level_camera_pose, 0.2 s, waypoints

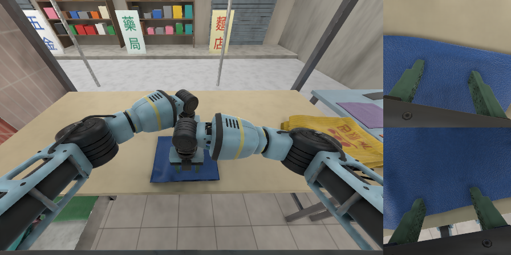R -16 478 244, 0 100 0, 100 0 1, 62. L -19 479 416, 1 100 4, 100 -1 1, 62. Base. Head 0 45. Camera 1318, 0 71 71, 100 0 0
R496620311500600500600500501062 L495620354501600504600499501062 B500500500 E500500

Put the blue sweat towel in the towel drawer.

R495623311500600500600500501062 L494623354501600504600499501062 E499500
